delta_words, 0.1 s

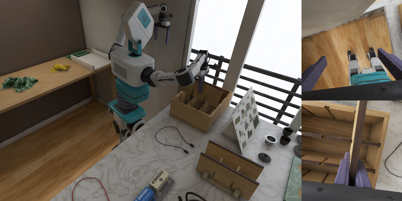R 383 728 1145, 12 99 -9, -63 0 -78, 10. L 110 548 1641, 0 100 0, 66 0 -75, 128. Base. Camera 982, 2 59 81, 100 -4 0

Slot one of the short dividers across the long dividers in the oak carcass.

R left 1 down 5 away 1 close 10 L right 0
